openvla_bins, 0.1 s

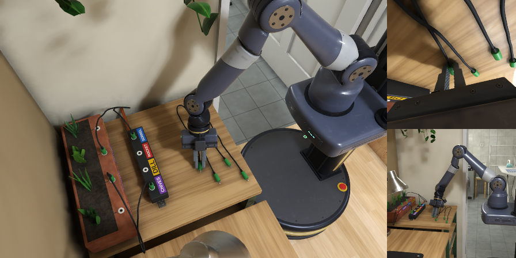R 21 114 997, 3 88 48, 100 -5 3, 12. Base. Camera 906, 0 -56 -83

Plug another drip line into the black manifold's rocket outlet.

128 126 125 132 124 128 0 128 128 128
